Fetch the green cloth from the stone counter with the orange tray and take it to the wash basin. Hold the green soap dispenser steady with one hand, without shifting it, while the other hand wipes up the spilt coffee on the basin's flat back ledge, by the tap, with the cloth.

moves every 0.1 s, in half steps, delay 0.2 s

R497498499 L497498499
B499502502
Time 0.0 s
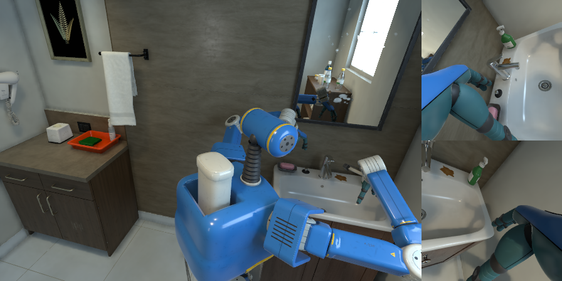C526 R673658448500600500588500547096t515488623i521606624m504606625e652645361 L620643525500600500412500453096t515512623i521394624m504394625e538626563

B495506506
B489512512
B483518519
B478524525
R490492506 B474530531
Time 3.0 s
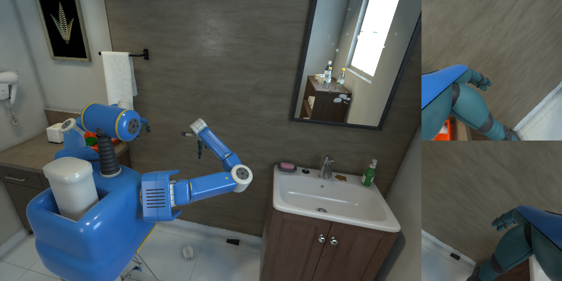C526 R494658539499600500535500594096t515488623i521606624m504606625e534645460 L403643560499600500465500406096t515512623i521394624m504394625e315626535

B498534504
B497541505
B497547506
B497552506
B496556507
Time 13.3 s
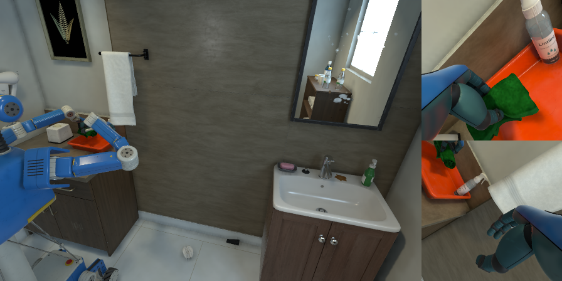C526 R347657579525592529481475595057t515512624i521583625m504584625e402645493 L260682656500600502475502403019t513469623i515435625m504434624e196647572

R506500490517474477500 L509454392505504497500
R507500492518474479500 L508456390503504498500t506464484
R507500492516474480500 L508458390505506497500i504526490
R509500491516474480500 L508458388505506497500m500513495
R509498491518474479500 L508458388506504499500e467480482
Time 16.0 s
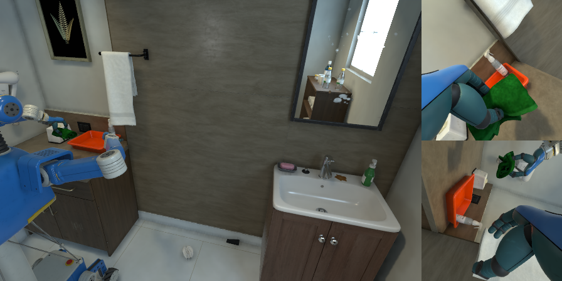C526 R356657575521541589407480531060t515509624i521584625m504584625e404626452 L268654585507599516465517408019t514468623i516434625m504434625e177632561

B503476496
B504472496
B505469495
B505465494
B505461494
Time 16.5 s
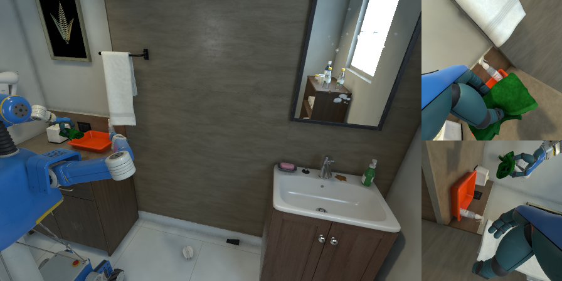C526 R371657573522541588408480533060t515509624i521584625m504584625e418626448 L283654583506598516463517409019t514468623i516434625m504434625e192632561

B506456494
B506453493
B506450492
B507446491
B508443491
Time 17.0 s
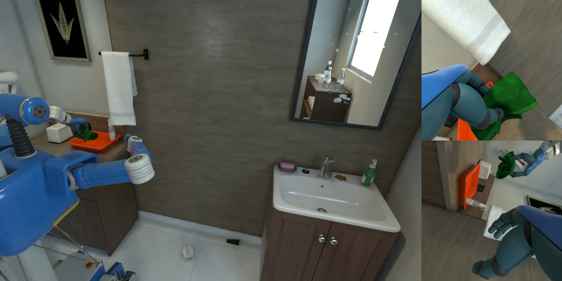C526 R397657568525541588409480535060t515509624i521584625m504584625e442626442 L309654581507598516461517410019t515468623i516434625m504434625e219632560

B508442491
B508439490
B508436490
B509433490
B509431489
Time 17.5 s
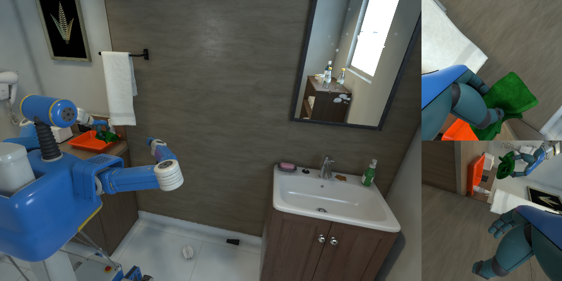C526 R433657560528541587410480538060t515509624i521584625m504584625e474626432 L346654576507598516458517411019t515468623i515434625m504434625e255632558

B509430489
B509429489
B509429489
B510428488
B510426488
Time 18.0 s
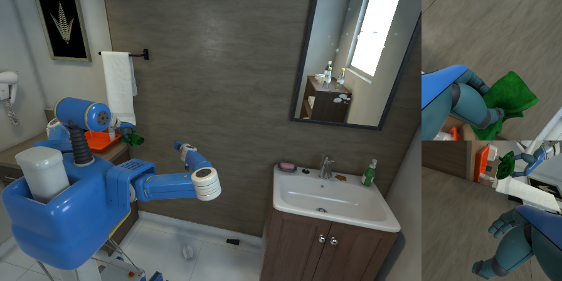C526 R480657547531541585412480542060t515509624i521584625m504584625e511626419 L394654567508598515454517413019t516468623i515434625m504434625e298632554

L501498497t504465483 B510426488
B509426488
B509425489
B510426489
B510427488
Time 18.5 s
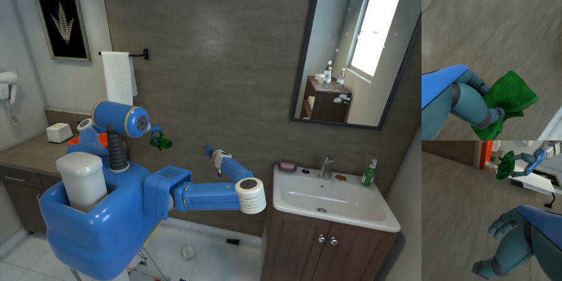C526 R520657534535541584414480546060t515509624i521584625m504584625e550626403 L435654558509598515450517415018t517468623i515434625m504434625e343632548

B509428488
B509429489
B509431490
B509433489
B509434489
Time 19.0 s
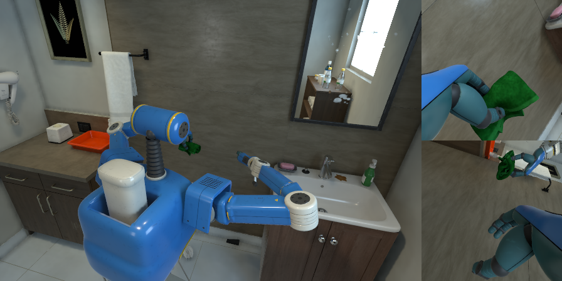C526 R563657519539541583416480550060t515509624i521584625m504584625e587626387 L479654545509598515447517417018t517468623i515434625m504434625e387632540

B508436490
B508439491
B508441491
B507444491
B507449492
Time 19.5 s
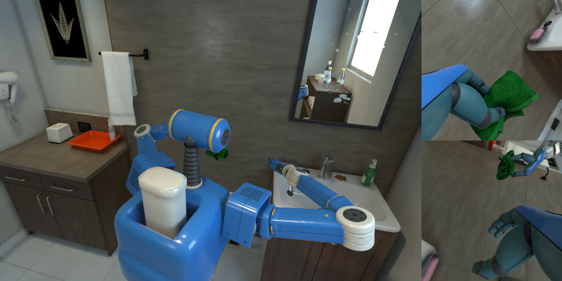C526 R600657503542541581418480553060t515509624i521584625m504584625e619626371 L517654533510598514443517419018t518468623i515434625m504435625e424632532

B507451492
B506454493
B505457493
B505462494
B505465495
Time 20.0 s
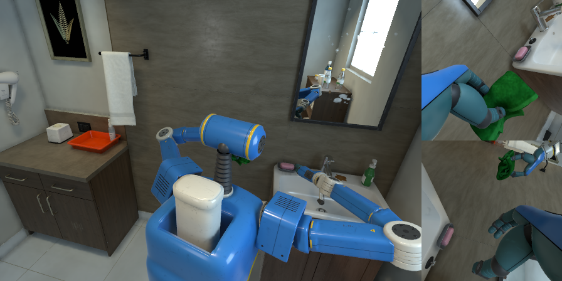C526 R631657489544541580419480556060t515509624i521584625m504584625e642626358 L549654522510598514441517421018t518467623i515434625m504435625e453632524

B505469495
B504473495
B503478496
B502482497
B502486498
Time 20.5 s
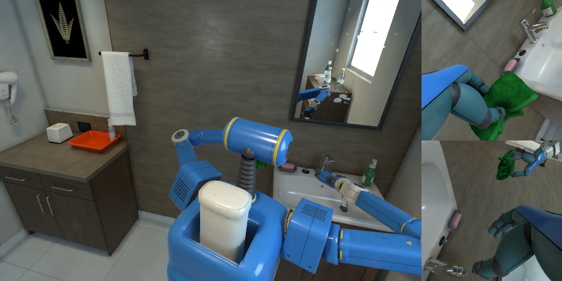C526 R647657481546541579420480557060t515509624i521584625m504584625e657626350 L566654516510598514440517422018t518467623i515434625m504435625e470632520

B501490499
B501495499
hold
hold
hold
